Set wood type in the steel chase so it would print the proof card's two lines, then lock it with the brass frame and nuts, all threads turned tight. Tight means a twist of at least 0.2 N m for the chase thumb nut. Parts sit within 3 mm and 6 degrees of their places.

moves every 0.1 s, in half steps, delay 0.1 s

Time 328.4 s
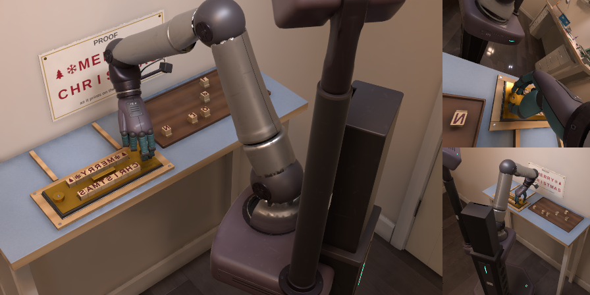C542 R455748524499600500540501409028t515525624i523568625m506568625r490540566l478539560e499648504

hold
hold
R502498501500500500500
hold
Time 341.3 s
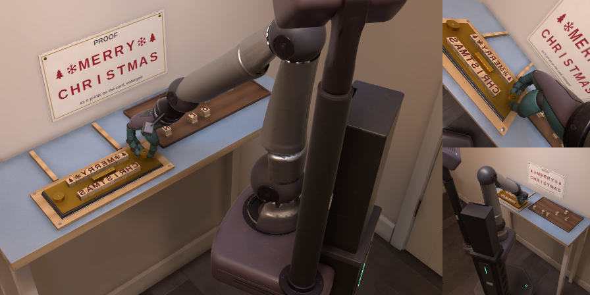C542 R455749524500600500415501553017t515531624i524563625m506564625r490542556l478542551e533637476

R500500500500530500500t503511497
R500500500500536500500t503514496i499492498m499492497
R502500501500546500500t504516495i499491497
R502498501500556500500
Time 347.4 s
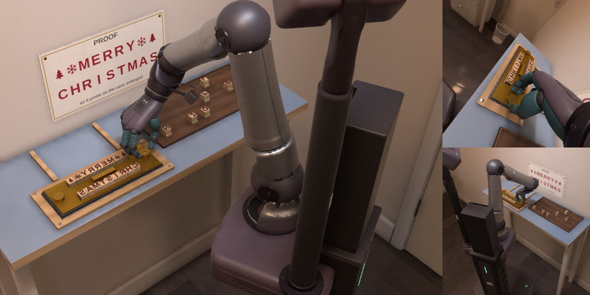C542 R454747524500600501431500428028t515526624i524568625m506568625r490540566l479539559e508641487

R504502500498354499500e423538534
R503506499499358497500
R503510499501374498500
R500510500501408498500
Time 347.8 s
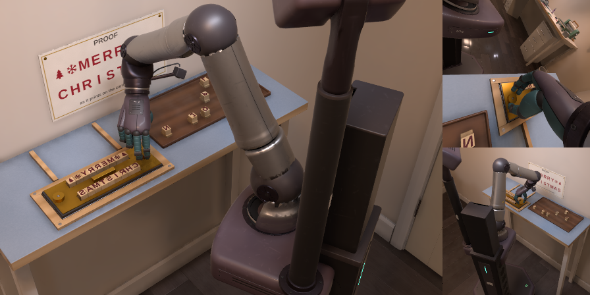C542 R455747524500600500510500401028t515526624i524568625m506568625r490540566l479539559e494648494

R502506501500442500500
hold
hold
hold
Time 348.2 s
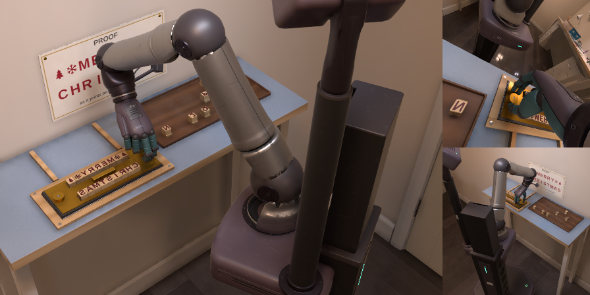C542 R455749524500600500551500414028t515526624i524568625m506568625r490540566l479539559e490650495

hold
Rt500505500i499495500m500496500
R502500501
Ri500495500m500496500
R503502499t500499500i500495500m500495500
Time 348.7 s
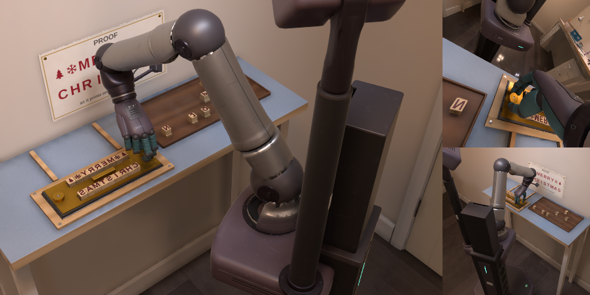C542 R455749524500600500552500415022t515528625i524564625m506565625r490540566l479539559e490650495

Ri500500499
R503500499501502498500t500505499i500498499m500499499
R502500501501516498500t501513497i499496499m500498499r500500498l500501498
R502500501500536500500t501515496i499495499m500497498r500500497l501500497
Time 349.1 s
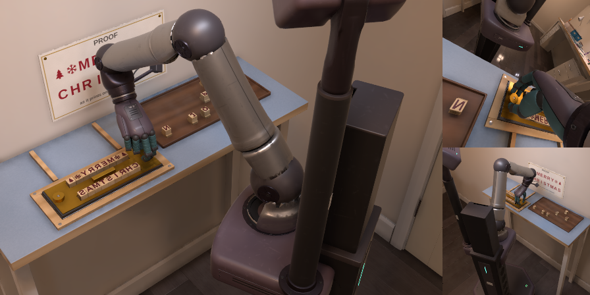C542 R455749524500600500552500414021t515527625i524563625m506562625r490540566l479539559e490650495

R503500499502574501500l501500497e518490497
R503500499501610503500i499494499m499495498r500500497l501500497
R501498498502634501500m499494498r500500497
R501498498499642502500t502514496i499494498r500500497l500500498
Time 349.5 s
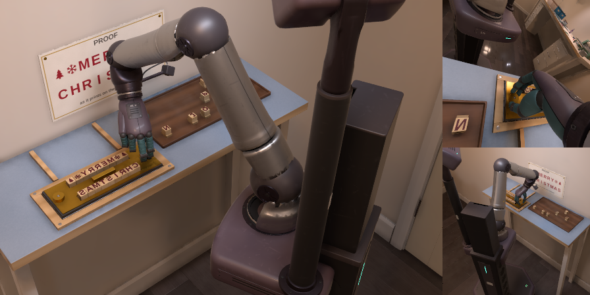C542 R455749524501600501517501402019t514529624i524562625m506563625r490540562l479539556e493649495

R501500498499644502500t503516495i499493497m500493497r500500497l500500498
R500500500501646503500t502513496i499495498m500495498l500500498e584462447
R500498500502646501500t502513497r500501498l500501498
R500498500502644501500t502514496m500495498
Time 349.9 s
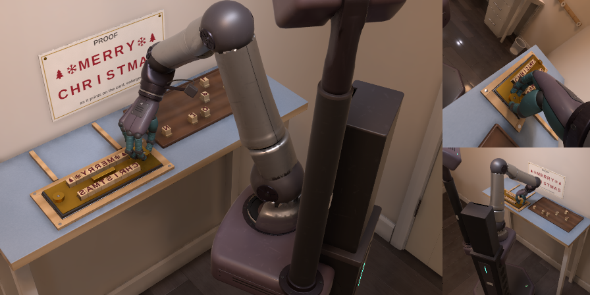C542 R455749524501600500437501423018t515529624i524562625m506563625r491540559l479539553e505642490

R502498501502640501500t502517495i499494498m500494498r499501498l500501499
R503500499502634501500t502518495i499493498m500493498r499501499l500501499
R503500499502610501500
R502500501502584501500t503517495m499492497r500501499l500501499
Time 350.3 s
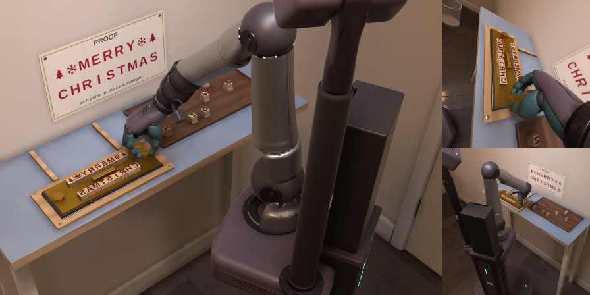C542 R455749524501600500400501496018t514530624i524562625m507563625r490541557l479541552e523638479

R502500501502562501500i498492498r500501499
R502500501502548501500
R500500500502540501500
R500500500500532500500
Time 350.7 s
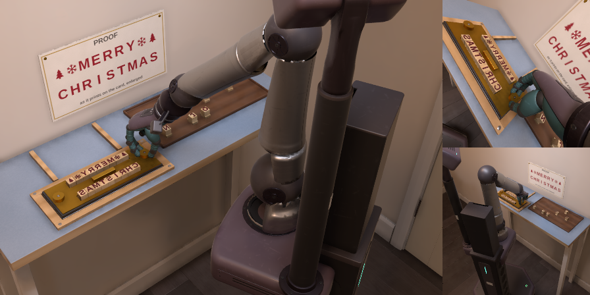C542 R455749524501600500408501540018t515531624i524563625m506563625r490542556l478542551e532637476

R500500500500528500500
R502500501500526500500t502514496i499493498m500493497r500501500
R502500501500528500500t502511497i499494498m500494498
R502500501500532500500
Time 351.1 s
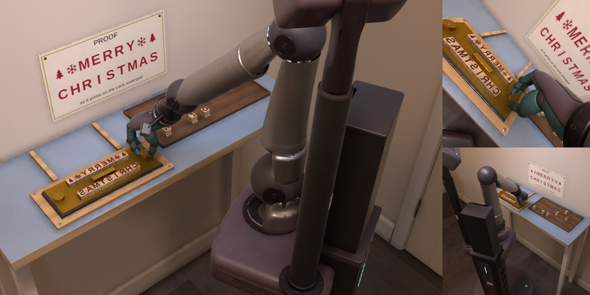C542 R455749523500600500417500555018t515531624i524562625m506564625r490542556l478542551e534637476

R502500501500538500500i499493498m500493497
R502500501500546500500t503514496m500492497
R501500503500556500500t503516495i499491497m500491496
R501500503500580500500i498491497
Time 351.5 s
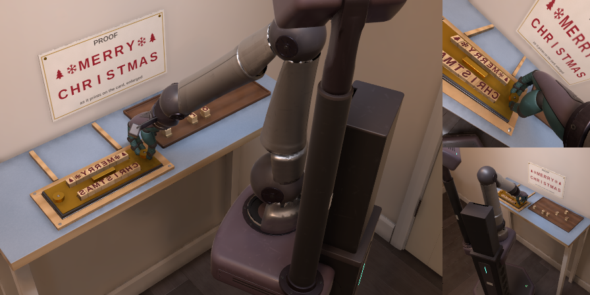C542 R455749523500600500430500572018t515531624i524562625m506564625r490543556l478542551e533637476

R501500503502606501500
R502498501502630501500t502514496i498493498m499493497
R502498501502640501500t502516495i499492498m499492497
R502500501500646500500t502517495
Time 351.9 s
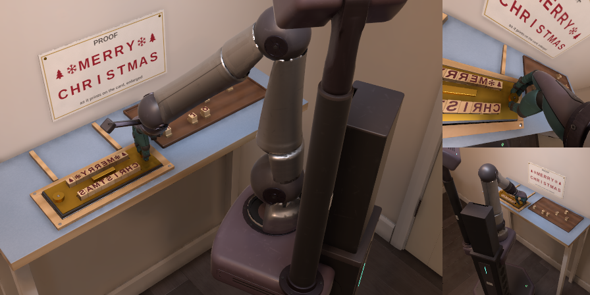C542 R455749524500600500479500598018t515530624i524562625m506563625r490543556l478542551e525638478

R502500501500646500500
R502500501500646500500
R503500499498644499500
R503500499498622499500
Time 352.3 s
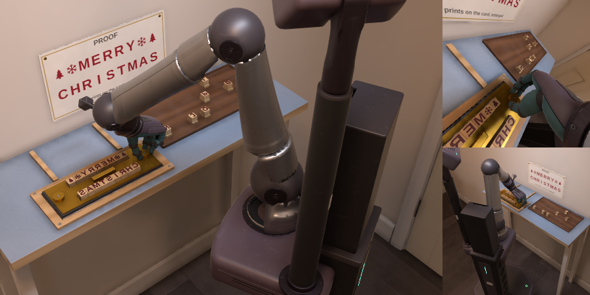C542 R454749524500600501561500579017t515530624i524561625m506563625r490543556l478542551e505641480

R503500499498592499500
R503500499500554500500
Rt502515496i498493498m500493498
R503500499499508502500t502517495i498492497m500492497
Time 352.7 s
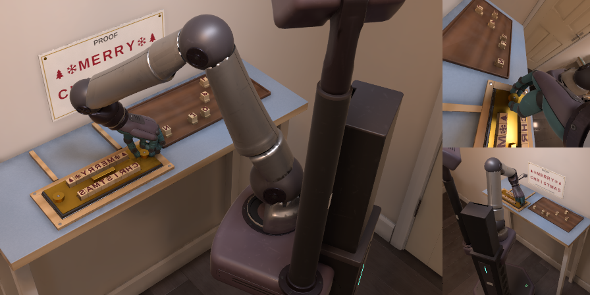C542 R454749524501600501595499530018t515530624i524562625m506563625r490543556l478542551e494646483

hold
hold
Rt502515496i499493498m500493497
Rt501507498i499497499m500497499
Rt500499500i500501500m500501500
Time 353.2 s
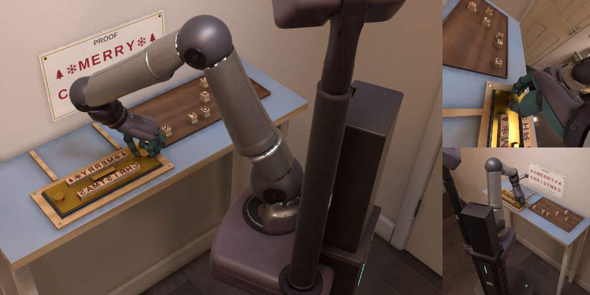C542 R455749524500600501596500527019t515529624i524562625m506563625r490543556l478542551e493646483

Rt500497500i500503500m500503500
Rt500496500i500504500m500504500
hold
Rt500497500i500502500
hold
Rt500498500
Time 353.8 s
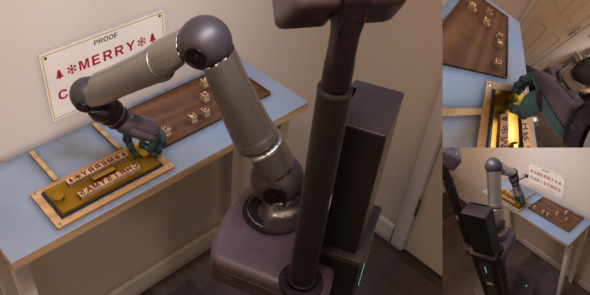C542 R455749524500600500596500527027t515526624i524567625m506567625r490543556l478542551e493646483

R502498501
R502496501t500498500
R502494501500494500500t500499500
R502492501500482500500t500501500i500501500r500498504l500499501
R503490499500450500500m500501500r500499504l501498505
R504490500500414500500i500501500r500497504l500499504
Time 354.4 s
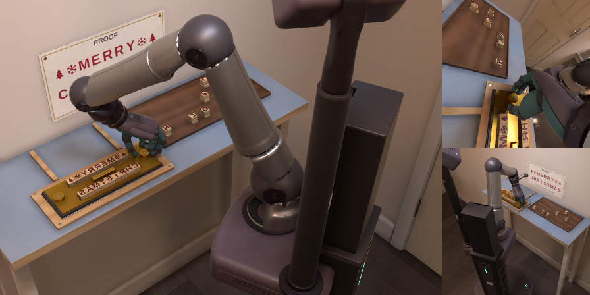C542 R454749524500600500595500530028t515524624i524567625m506567625r490542557l478541551e494646483

R504492500500384500500r500499505l500499503
R502494501500366500500r500499505l501498503
R500496500500358500500r500501503l501498503
R503498499500354500500r500500502
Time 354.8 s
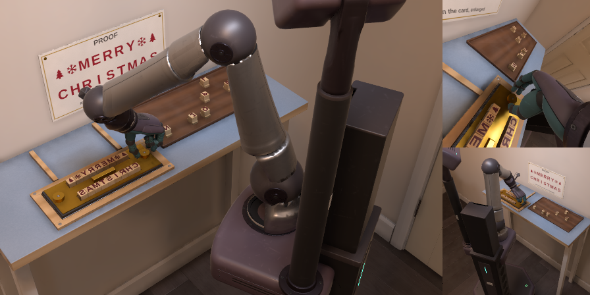C542 R455748524500600500561500579028t515525624i524568625m506568625r490540563l478539556e506641480

R503498499500354500500l500500501
R503500499500356500500r500500501l500501501
R503498499502372501500
R503500499502396501500l500501501
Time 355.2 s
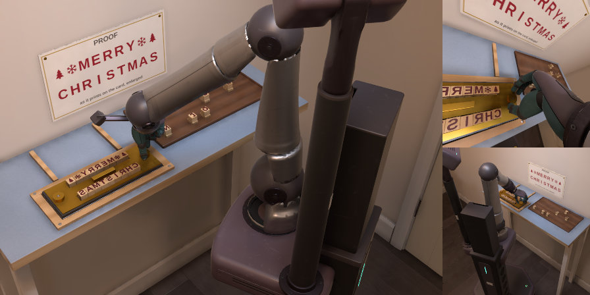C542 R454748524501600499479501598028t515525624i524568625m506568625r490540565l479538558e526637478

R503498499501418503500
R502498501499436502500
R502498504501448503500
R502498504502458501500
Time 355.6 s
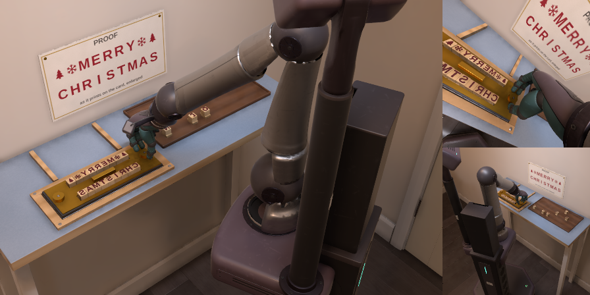C542 R455748523501600499431501572028t515525624i524568625m506568625r490540566l479539559e535637476

R501498503502462501500
R502498501500466500500
R502500501500466500500
R502500501500464500500
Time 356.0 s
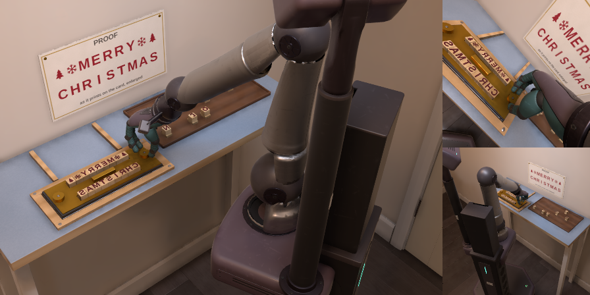C542 R455747524500600500416500554028t515525624i524568625m506568625r490540566l479539559e535637476

R500500500500460500500
R500498500500454500500
R500498500500446500500
R500498500500426500500
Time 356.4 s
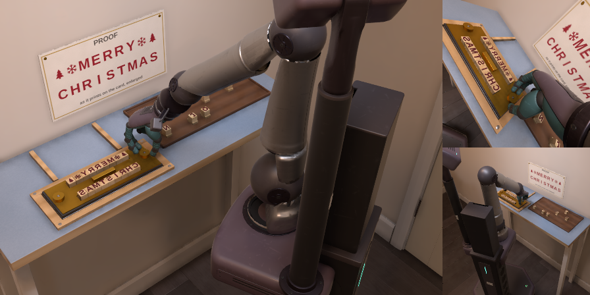C542 R455748524501600500406501534028t515525624i524568625m506568625r490540566l479539559e533637477

R500498500499406502500e407506507
R499498502501384503500
R499498502501370503500
R500500500499360502500
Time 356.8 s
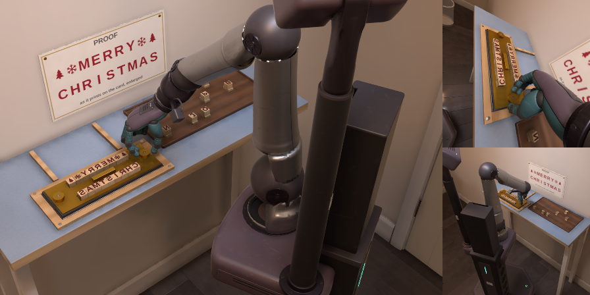C542 R455747524501600500401501483028t515525624i524568625m506568625r490540566l479539559e520638478

R503500499498356499500e374542552
R504502500498354499500
R504500500498352499500
R504504500499356497500e424542530
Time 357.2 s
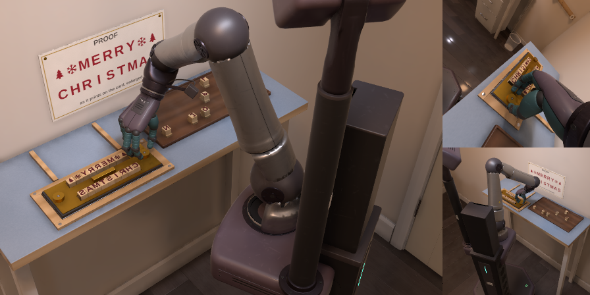C542 R454747524500600501447501415028t515525624i524568625m506568625r490540566l479539559e499644485

R504508500499362497500
R503510499499388497500
R500508500499422497500e480514513
R502504501498458499500e496506514
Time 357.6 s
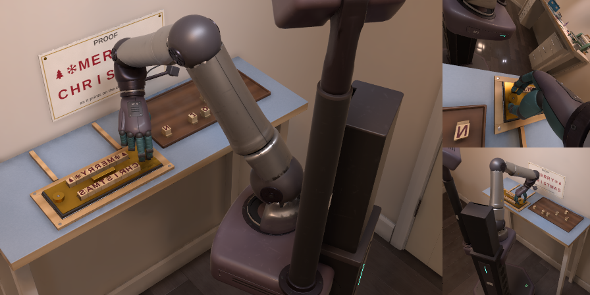C542 R455748524500600501525501403028t515525624i524568625m506568625r490540566l479539559e488650489

R502502501500482500500
hold
hold
R503500499500500500500i500499500m500499500
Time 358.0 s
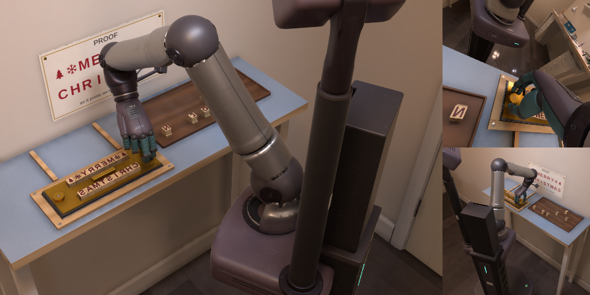C542 R455749524500600500543500410028t515525624i524568625m506568625r490540566l479539559e487651491

Rt500511500i500489500m500488500
R502500501e505498510
Rt500505500i500494500m500495500e507498514
Rt501508497i499496498m500497497
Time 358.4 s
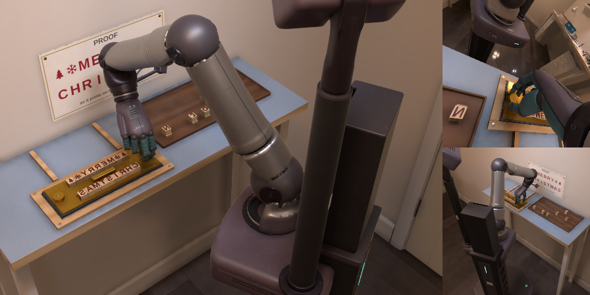C542 R455749524500600500543500410019t515528625i525562626m506562627r490540566l479539559e487651491

Rt502522492i497490496m499490495r500500498l500500498
Rt504534485i496483493m499483491r500500497l501500497
R503500499500508500500t504536483i496481492m499482491
R503500499500522500500t505536484i497479492m499482491r500500497l501501497
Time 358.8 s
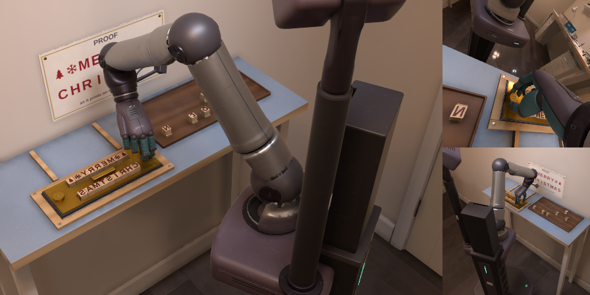C542 R455749524500600500543500410017t514531624i524562626m506562625r490540563l479539557e488651493

R503500499499554502500r500500497
R503500499499586502500i497480492l500500498
R503500499500616500500t506536483r500500497l500500498
R503500499500632500500
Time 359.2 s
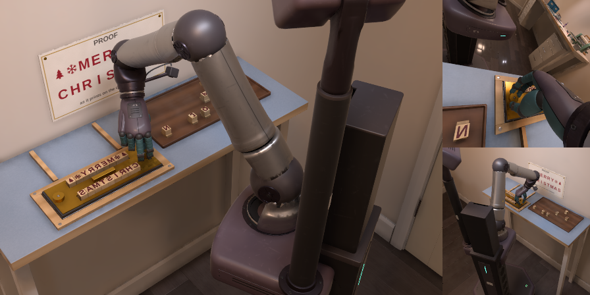C542 R455749524500600500510500400015t513530624i525560625m505561625r490540560l479540554e491649493

R503500499500642500500t508536483r500501497l500501498
R501500498502646501500
R500500500502646501500
R501500498502646501500r499501499l500501499
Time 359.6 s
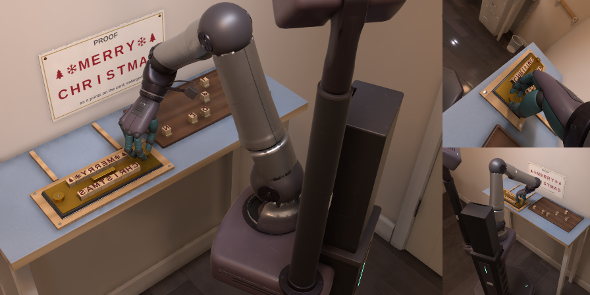C542 R455749524501600500432501426015t513530624i525561625m505560625r491541557l479541552e502643489

R503500499502644501500
R503500499502638501500
R503500499502616501500i495481492r500501499
R503500499502592501500
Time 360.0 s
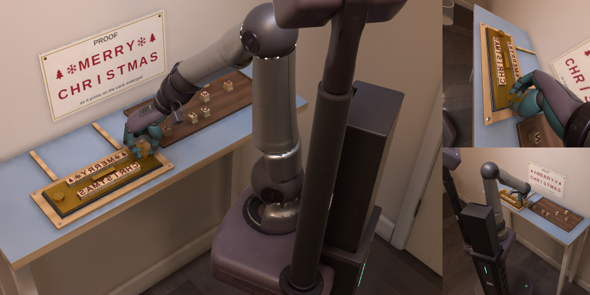C542 R455749524501600499400501502015t513530624i525561625m505560625r490542557l478542551e522638479

R503500499502568501500
R503500499502554501500
R501500498502540501500
R501500498501532498500i496478491m501484492r500501500
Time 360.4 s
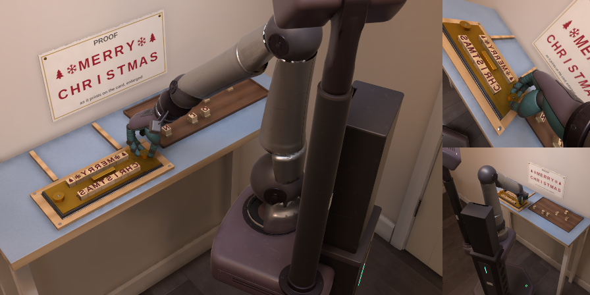C542 R455749524500600499410500543016t515531624i524562626m505560625r490542556l478542551e532637477

R500500500501528498500
R500500500501526498500
R501500498501526498500
R501500498501528498500
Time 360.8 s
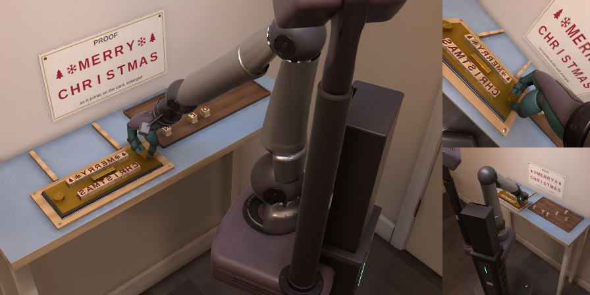C542 R455749524500600499419500558016t515531624i522562626m507561625r490543556l478542551e534637476

R501500498501534498500
R501500498501544498500
R500500500501558498500
R500500500501582498500
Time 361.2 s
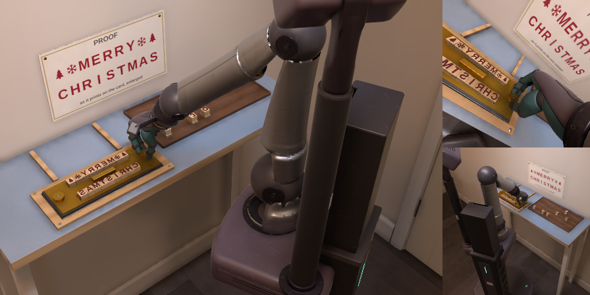C542 R455749524500600499433501575016t515531624i522562626m507561625r490543556l478542551e533637476

R500500500501604498500
R500500500502624497500e409506501
R500500500502636497500
R500500500502644497500
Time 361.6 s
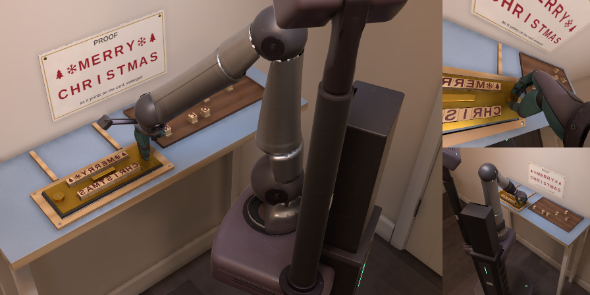C542 R455749524499600499490501599016t515530624i522562626m507561625r490543556l478542551e525638477

R500500500501644498500
R500500500499636497500
R500500500499622497500
R500500500498590496500
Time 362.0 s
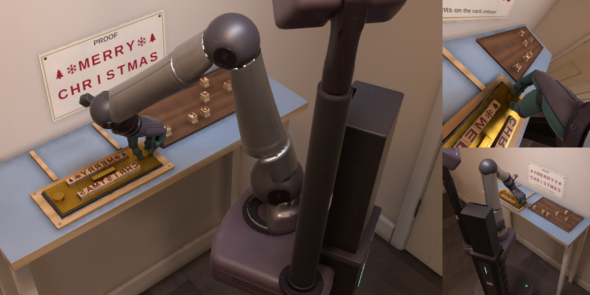C542 R455749524499600500567500575016t513530624i522562626m507561625r490543556l478542551e505641476

R500500500498556499500i498480492
R501500498498528499500
hold
Rt512536484m498481491
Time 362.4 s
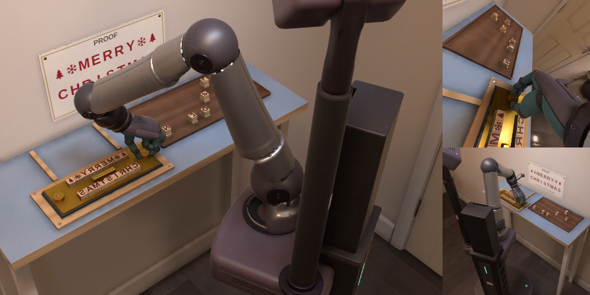C542 R455750524500600500588500548016t511531624i523561625m507562625r490543556l478542551e496645478

hold
hold
R502500501499516502500
R503500499499532502500
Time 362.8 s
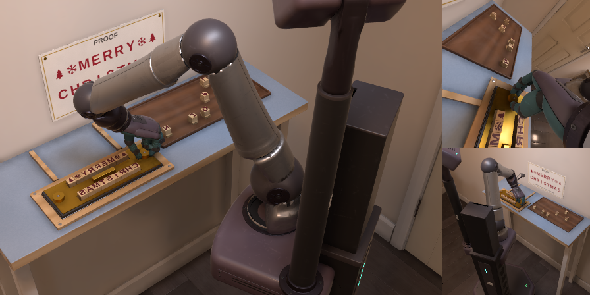C542 R455750524500600500588500548016t512531624i523561625m508562625r490543556l478542551e495645478

R501500498500544500500t512536483
R501500498500546500500
R500500500500532500500
R502500501499518502500
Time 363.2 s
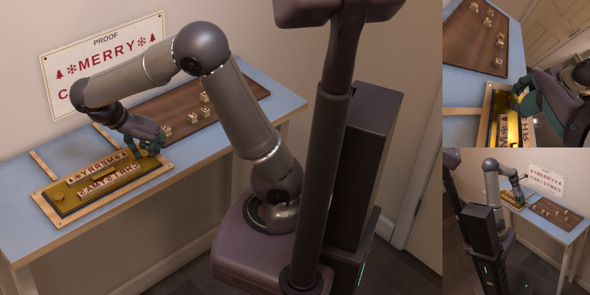C542 R455750524500600501597499526016t512531624i523561625m508562625r490543556l478542551e492647479

Rt513537483
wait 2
Rt507520494i499490497m498490496
Rt499500500i500499500m500499500
Rt498498500i500502500m500502500
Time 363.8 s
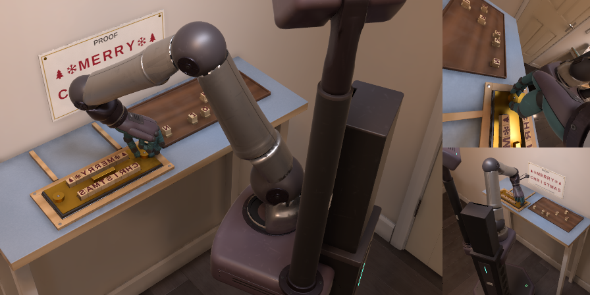C542 R455749524500600500598500521017t514530624i524561626m508562625r490543556l478542551e491648479

Rt499497500i499504500m501504500
Rt501495499i499507499m500507499r500499502l500499501
Rt502495500m499506500r500500504l500500503
R503500499t503496500i500503500r500498506l500499503
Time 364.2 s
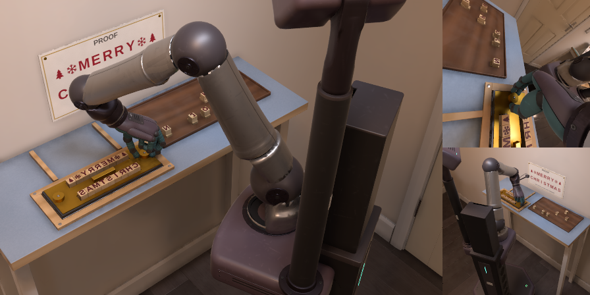C542 R455750524500600500598500521025t512527624i523566625m508566625r490543557l478541551e491648479

Rm499501500r500499503l501497504
R503498499t502503500m499499500r500498506l501498506
R502496501t501510499i500497499m499496499r500499503l501499503
R502494501500490500500t501516497i500494498m500493498r500500499l500501499
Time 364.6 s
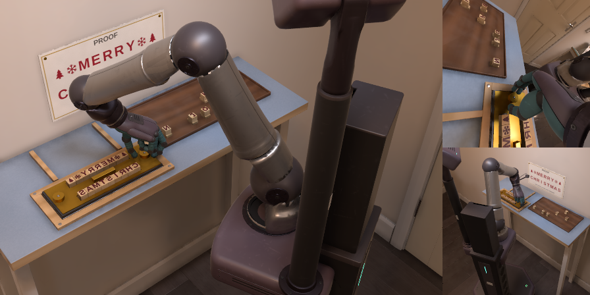C542 R455750523500600500598500521031t515524624i523569625m506569625r490541563l479539557e491648479

R502490501500474500500t501515496i499493498m500493498r500500497l501500497
R503490502500444500500t500495501i500502501m500503501r500500502l500500502
R506488502500406500500t499493501i500504501r500500502l500500502
R503490502500376500500t499492501i501504501m500505501r500500502l500500502
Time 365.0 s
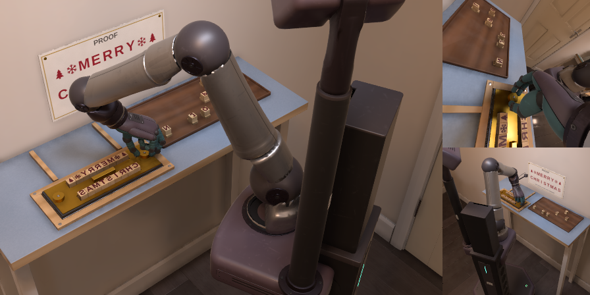C542 R454749524500600500594500534020t516530623i523566625m506565624r490540563l479539557e493646478

R503494499500360500500t499497501i501501501m500501501r500500502l500500501
R500500500500356500500t500501500
R501506498500354500500t500502500i500499500m500499500r500500501
R501508498502372501500
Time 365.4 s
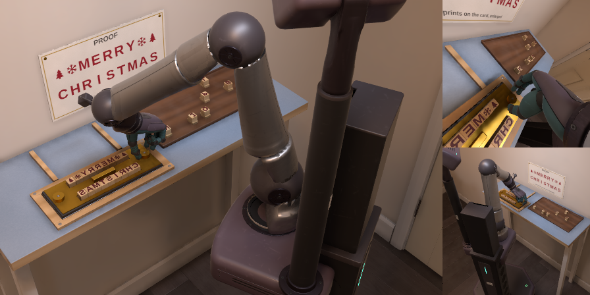C542 R455748524500600499543500590030t515524625i524569626m506569626r490540566l479539559e510640476

R504508498502400501500
R503506499502438501500
R503504499500468500500
hold
